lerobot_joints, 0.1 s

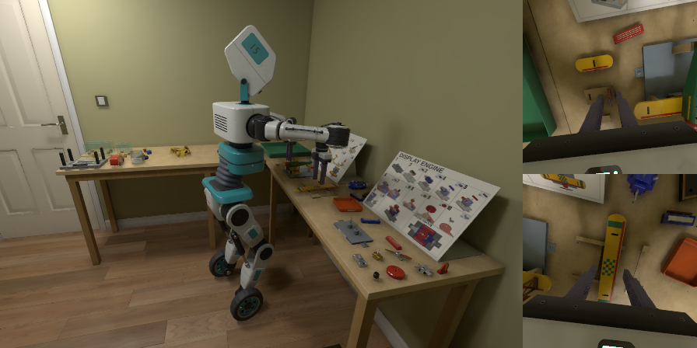R joints 92 60 -102 119 -94 81 -108, 390 -255 60, 0 0 -100, -22 -97 0, 64. L joints 89 34 -99 92 -91 80 -139, 489 158 50, 0 0 -100, -30 -95 0, 30. Torso joints 341. Base. Camera -490 -1144 563, 47 81 -36, 87 -50 2
{"right_j1.pos": 92.1, "right_j2.pos": 60.0, "right_j3.pos": -101.6, "right_j4.pos": 119.3, "right_j5.pos": -93.9, "right_j6.pos": 80.9, "right_j7.pos": -107.7, "right_grip.pos": 50, "left_j1.pos": 89.4, "left_j2.pos": 34.1, "left_j3.pos": -99.4, "left_j4.pos": 92.3, "left_j5.pos": -90.9, "left_j6.pos": 80.5, "left_j7.pos": -139.4, "left_grip.pos": 23, "t1.pos": 340.9, "forward.pos": 0.0, "left.pos": 0.0, "turn_left.pos": 0.0}

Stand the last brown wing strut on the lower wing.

{"right_j1.pos": 92.1, "right_j2.pos": 60.0, "right_j3.pos": -101.6, "right_j4.pos": 119.3, "right_j5.pos": -93.9, "right_j6.pos": 80.9, "right_j7.pos": -107.7, "right_grip.pos": 50, "left_j1.pos": 89.4, "left_j2.pos": 34.1, "left_j3.pos": -99.4, "left_j4.pos": 92.3, "left_j5.pos": -90.9, "left_j6.pos": 80.5, "left_j7.pos": -139.4, "left_grip.pos": 0, "t1.pos": 340.9, "forward.pos": 0.0, "left.pos": 0.0, "turn_left.pos": 0.0}
